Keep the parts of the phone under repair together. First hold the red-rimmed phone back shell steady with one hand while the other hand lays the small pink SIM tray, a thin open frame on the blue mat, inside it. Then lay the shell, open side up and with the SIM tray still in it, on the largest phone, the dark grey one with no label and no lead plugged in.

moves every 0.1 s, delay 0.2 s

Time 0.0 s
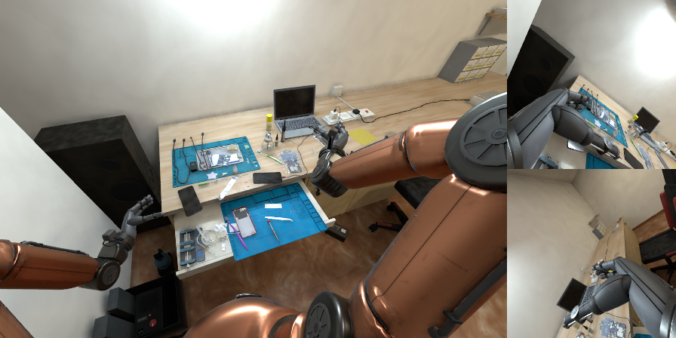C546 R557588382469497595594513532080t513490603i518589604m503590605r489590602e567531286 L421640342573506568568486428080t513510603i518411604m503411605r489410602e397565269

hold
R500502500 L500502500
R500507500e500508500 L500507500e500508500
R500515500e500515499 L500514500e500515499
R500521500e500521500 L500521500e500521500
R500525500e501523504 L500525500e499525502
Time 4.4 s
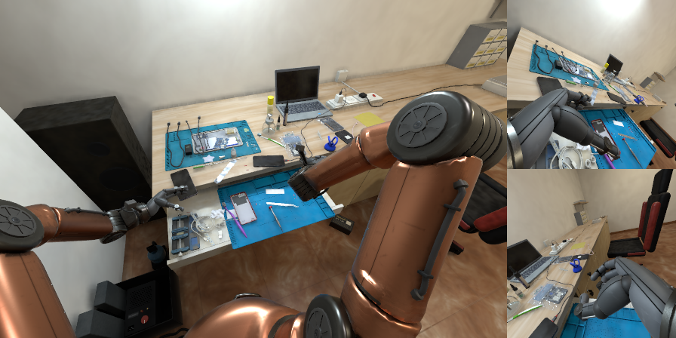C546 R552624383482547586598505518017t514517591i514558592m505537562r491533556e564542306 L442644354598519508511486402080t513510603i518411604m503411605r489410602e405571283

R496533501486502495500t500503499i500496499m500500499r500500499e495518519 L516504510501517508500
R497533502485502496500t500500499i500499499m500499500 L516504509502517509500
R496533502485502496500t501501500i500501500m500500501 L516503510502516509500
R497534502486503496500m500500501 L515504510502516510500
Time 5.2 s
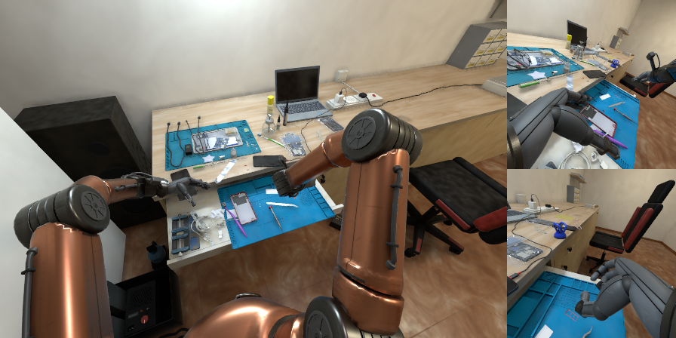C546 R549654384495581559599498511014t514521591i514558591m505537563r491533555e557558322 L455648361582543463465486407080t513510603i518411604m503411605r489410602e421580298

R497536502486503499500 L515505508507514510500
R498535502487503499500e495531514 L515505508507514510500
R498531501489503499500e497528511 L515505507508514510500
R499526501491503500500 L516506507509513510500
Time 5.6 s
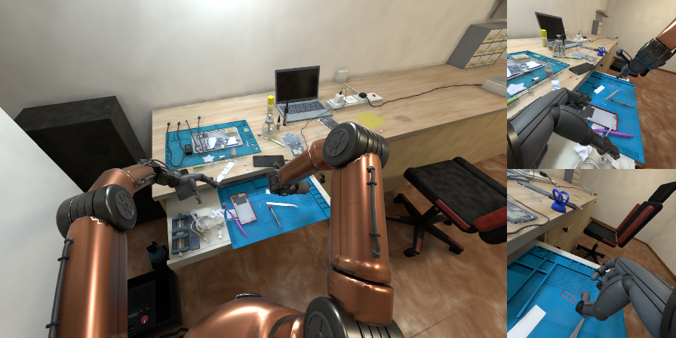C546 R547670385499592540600498507013t514521590i514558591m505537563r491533556e552570329 L461651365565558451448487416080t513510603i518411604m503411605r489410602e430585303

R499520501493502501500 L515506507510513509500
R499511500 L515507506510513509500
R500502499499500500500 L515507506511512509500
R500499499 L515507506512511509500
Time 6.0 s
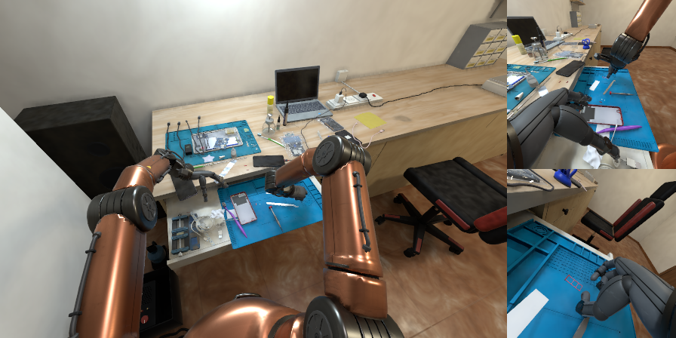C546 R547682385500596527600499503013t514521590i514558591m505537563r491533556e551581334 L467654368545573448433488427080t513510603i518411604m503411605r489410602e438590306

R500499500 L514508506512511509500
L514509506513511508500
L514509505514511508500
L514510505514510508500
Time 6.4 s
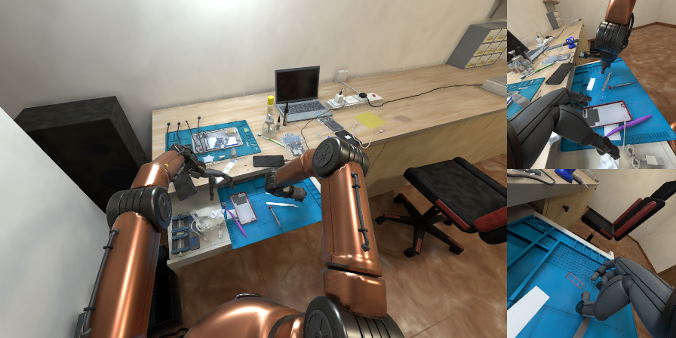C546 R547683385500597526600499503013t514521590i514558591m505537563r491533556e551581334 L472658371525586455422490438080t513510603i518411604m503411605r489410602e446590307

L514511505515509507500
L513512504516509506500
L513512504516508506500
L513515504516508506500
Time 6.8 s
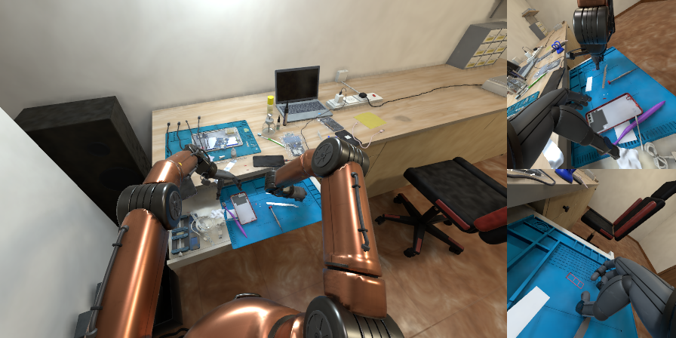C546 R547683385500597526600499503013t514521590i514558591m505537563r491533556e551581334 L478663374509596472415493449080t513510603i518411604m503411605r489410602e451586307

L513516504517507506500
L511518503517506505500
L511520503517505504500
L509522503515504504500
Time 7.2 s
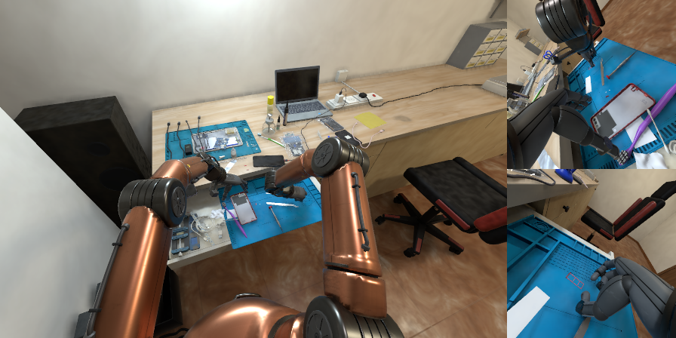C546 R547683385500597526600499503013t514521590i514558591m505537563r491533556e551581334 L483670376498600495409496458080t513510603i518411604m503411605r489410602e454582306

L507519502512502503500
L504511500507501502500
hold
L500499500
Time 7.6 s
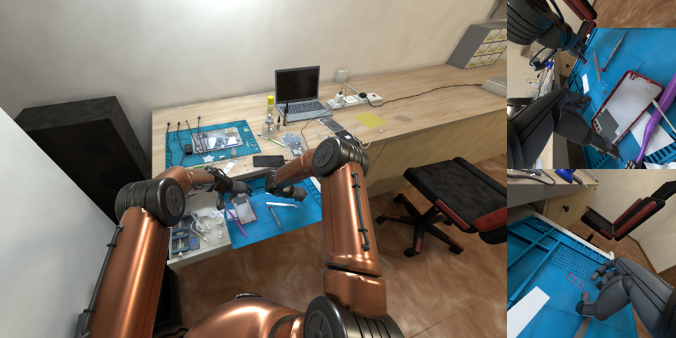C546 R547683385500597526600499503013t514521590i514558591m505537563r491533556e551581334 L487678378493598517407500463080t513510603i518411604m503411605r489410602e452583307

hold
hold
R505504507 L500506505
R509508514500501500500 L501513510
R508511514 L501516509
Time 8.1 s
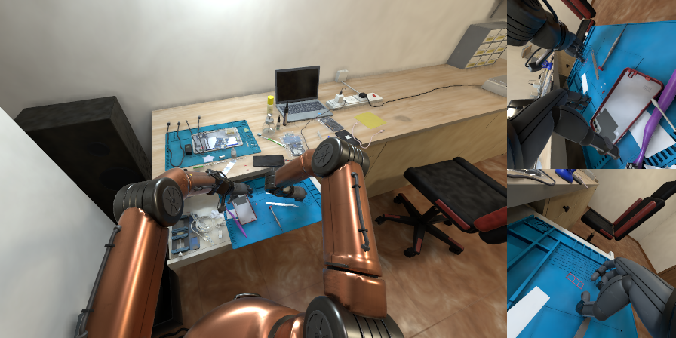C546 R547683385500597526600499503013t514521590i514558591m505537563r491533556e551581334 L487679378492598520407500463080t513510603i518411604m503411605r489410602e452583307

R504512508 L500514504
R502511503 L499511501500499500500
R501509501 L500509500
hold
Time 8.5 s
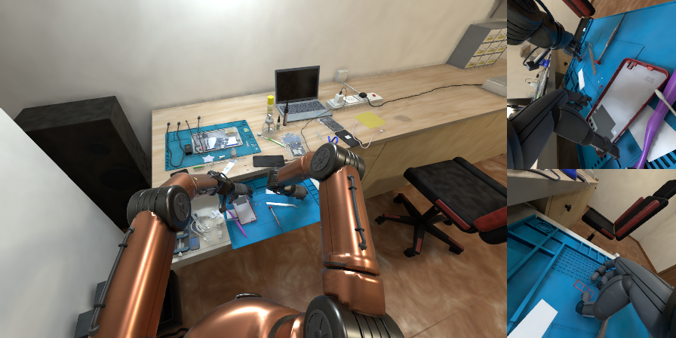C546 R550688390500597526600499502013t514521590i514558591m505537563r491533556e551587335 L487685381492598519407500463080t513510603i518411604m503411605r489410602e454591308

hold
hold
Rt501499501
Rt501499502
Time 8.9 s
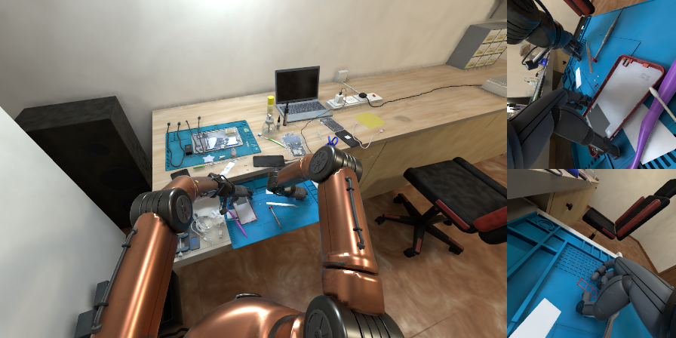C546 R550689391500597526600499502013t514522589i514558591m505537563r491533556e550588336 L487688382492598519407500463080t513510603i518411604m503410605r489410602e454593309

hold
hold
hold
Rt500504501i500495500 Lt500496501i500505501m500505500r500505500
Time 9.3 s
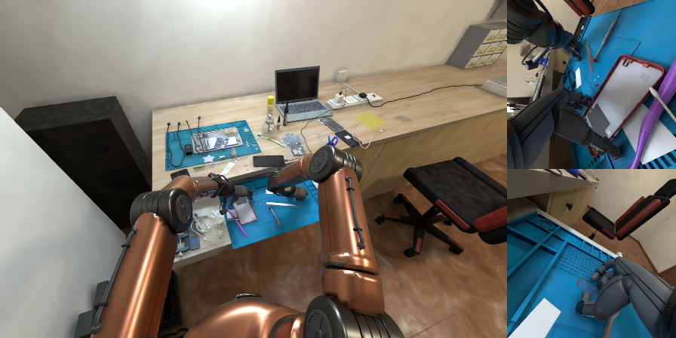C546 R550689391500597526600499502013t514521590i514558591m505537563r491533556e550588336 L487688382492598519407500463080t513510603i518411604m503410605r489410602e454593309

hold
Ri500495500 Li500506501m500505500r500505500
Rt501503500i501495500 Lt500494500i500505500m500505500r500505500
Rt501503500i501495500 Lt500494500i500505500m500505500r500505500
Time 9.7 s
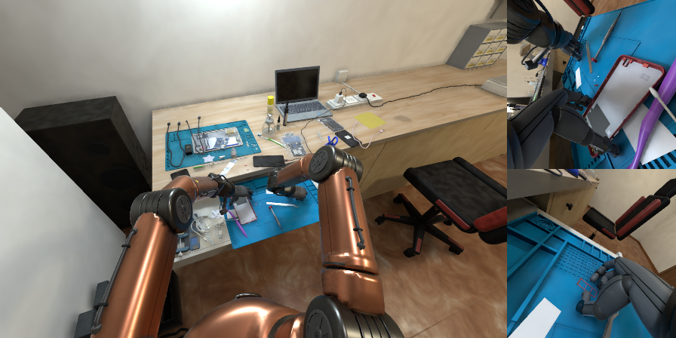C546 R550689391500597526600499502010t514523590i514555592m505537563r491533556e551588336 L487688382492598519407500463080t513507604i518415605m503413605r490414602e454593309

Rt501499500i501495500 Lt500495500i500505500m500505500r500505500
Ri500495500 Lt500499500i500501500m500501500r500506500
Rt500498501i500495500 Lt500494501i500503501m500501500
Ri500495500 Lr500501500
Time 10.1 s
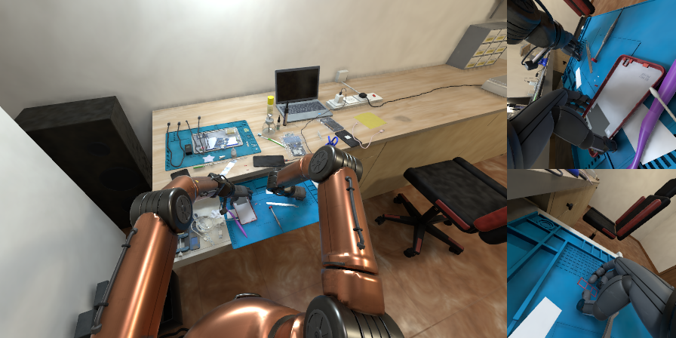C546 R550689391500597526600499502007t514523590i516549592m505537563r491533556e550588336 L487688382492598519407500463073t513504604i518418605m503418605r490419602e454593309

Rt500500501i500499500 Lt499492501i500504501m500502500
Rt500503500i500498499m500500498r500500498 Lt499493501
Rm500500497
Rr500500497
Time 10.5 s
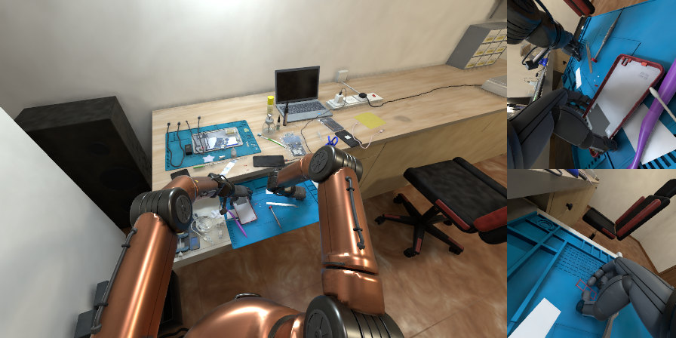C546 R550689391500597526600499502006t514522590i516545592m505536563r491533556e550588336 L487687382492598519407500463072t513503604i518418605m503418605r489421602e454593309

Rm500500497
Rr500500498
Rm500500498r500501498
hold
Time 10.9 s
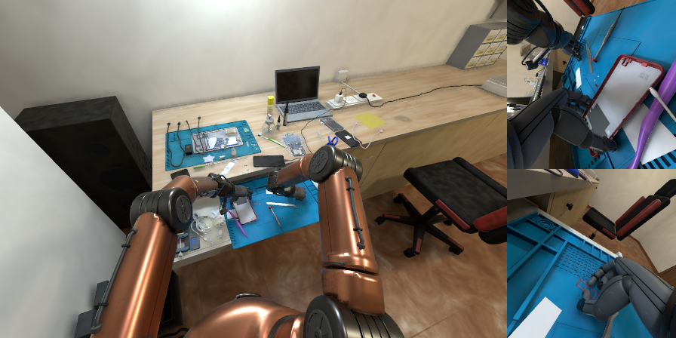C546 R550689391500597526600499502004t514524590i516546592m505537560r491533553e550588336 L487687382492598519407500463072t513503604i518418605m503418605r489421602e454593309

R502501500
R502498500
R501492499500499500500
R497485497500496500500 L500501500
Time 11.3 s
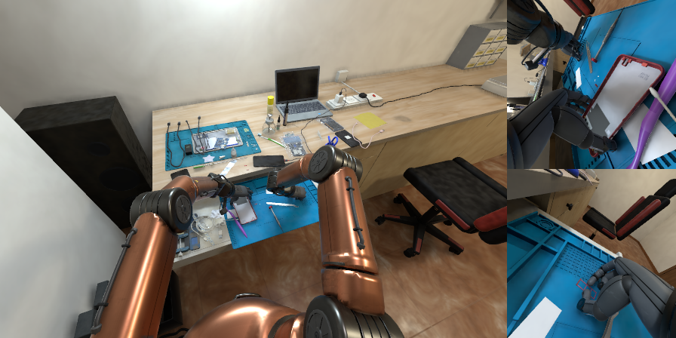C546 R550689391500597526600499502004t514524590i516546592m505537558r491534551e550588336 L487687382492598519407500463072t513503604i518418605m503418605r489421602e454593309

R492481493500491500500 L500501500500500500500
R486481488500486500500
R483483485500483500500t500502499i501496498
R481487485500482500500
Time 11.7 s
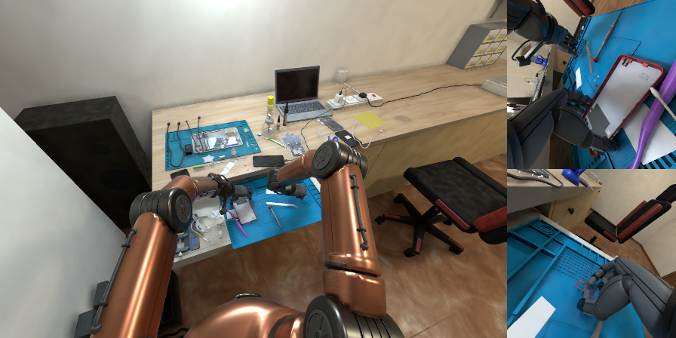C546 R548684389499597526600499509004t514524591i516546592m505537558r491534551e551582334 L487687382492598519407500463072t513503604i518419605m503418605r489421602e454593308

R481491485499482500500
R481493485499481500500
R482495486500481501500
R483496487500481501500e505491495
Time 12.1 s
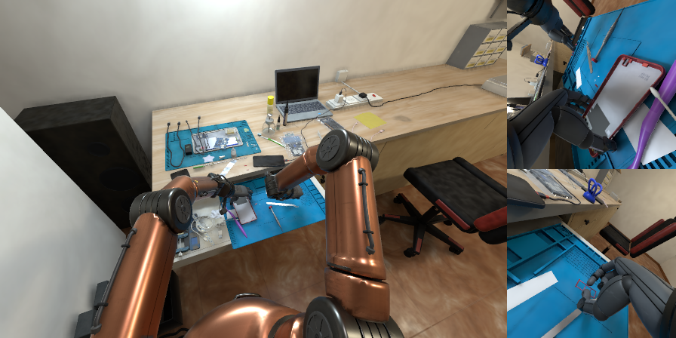C546 R540678383492597525594499535004t514525591i516546592m505537558r491534551e551573331 L487688382493598519407500463072t513503604i518419605m503418605r489421602e454593309

R482497487500481500500e505493496
R483497488500482500500
R482498488499481501500
R482499488499481501500
